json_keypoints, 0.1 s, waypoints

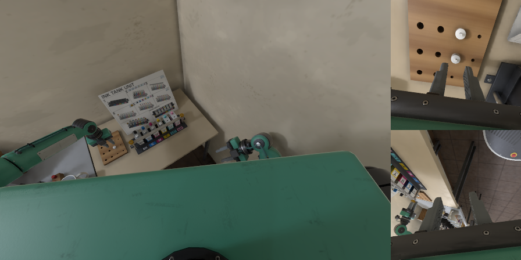R 315 -159 184, 4 67 -74, -82 -40 -41, 44. L 492 489 76, 0 -1 -100, 47 -88 1, 26. Base. Head -6 61. Camera 118 -5 826, 49 -5 -87, -11 -99 0
{"right": {"points": [310.3, -239.0, 272.9, 341.5, -145.9, 197.0, 289.2, -171.4, 170.9]}, "left": {"points": [492.5, 489.5, 196.5, 503.1, 468.0, 76.6, 481.2, 509.0, 76.4]}, "base": [0.0, 0.0, 0.000], "head": [-0.106, 1.058]}

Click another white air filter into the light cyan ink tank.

{"right": {"points": [310.4, -239.5, 273.2, 341.5, -146.8, 196.8, 289.2, -172.5, 170.9]}, "left": {"points": [493.2, 490.7, 181.4, 503.8, 469.8, 61.5, 482.3, 511.0, 61.4]}, "base": [-0.1, 0.1, 0.001], "head": [-0.088, 1.058]}
